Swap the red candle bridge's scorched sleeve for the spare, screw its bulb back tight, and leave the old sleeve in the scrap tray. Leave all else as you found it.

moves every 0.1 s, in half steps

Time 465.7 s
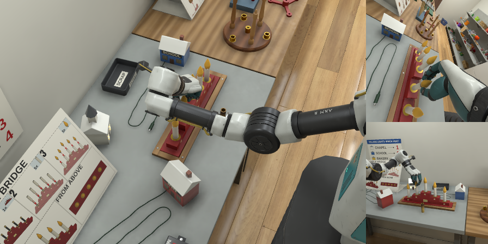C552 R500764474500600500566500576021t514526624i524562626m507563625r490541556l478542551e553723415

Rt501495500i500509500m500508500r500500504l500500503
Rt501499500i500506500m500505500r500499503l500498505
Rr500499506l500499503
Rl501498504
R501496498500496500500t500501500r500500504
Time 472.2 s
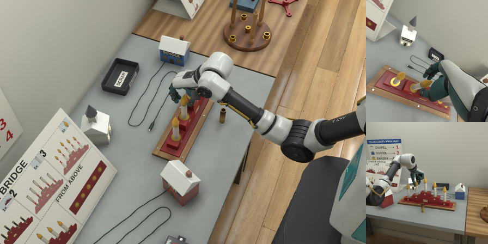C552 R500765474501600501407500537029t515524624i524569626m506569625r490540566l478539560e583744421

R500496496498372499500
R502496496498374499500
R502494496497372501500
R502494496497378501500t500505500i500494500m501495500
R502494496497386501500
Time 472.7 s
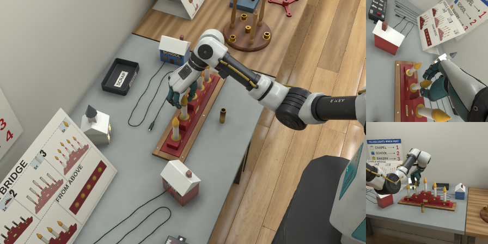C552 R500765474500600501420501440024t515527624i524566626m506567625r490540566l478539560e580733441

R503494497498396499500t500505500i500494500m500495500
R502494494498424499500t500499500i500494500m500495500
R502492494498460499500t500499500i500494500m500495500
Ri500494500m500494500
Ri500493500m500494500
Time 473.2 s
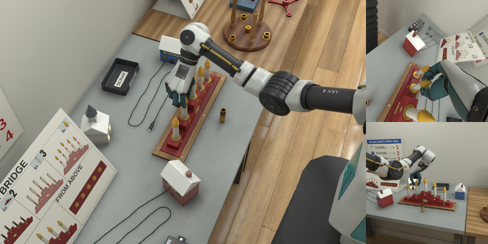C552 R500765473500600500453500412017t515526625i524558626m507559626r490540566l478539560e567720444

Ri500499500m500494500
R501496498500504500500t500507499i499497499m500498499
R500498500500528500500t501512497i498495497m499497497r500501498l501501498
R500498500500562500500t501514497i498494498m499496497r500500497
R501496498500590500500t501511497r500500497l501501497
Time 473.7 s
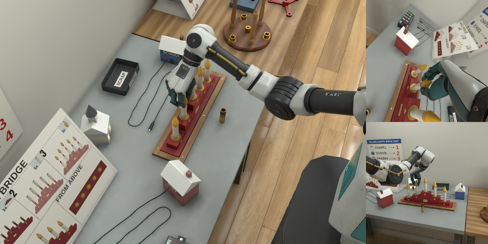C552 R500765474500600500432500426014t515528624i524557626m506558625r490540564l479540558e572724444

R502496496500608500500i499493498r500500497
R502496496500620500500t501512497i499492497m500494497r500500497l500500498
R502496496502624501500t501513497r500500497l500500498
R499496497502626501500i498492497m500493497r500500497l500500498
R499496497502630501500r500501497l500501498
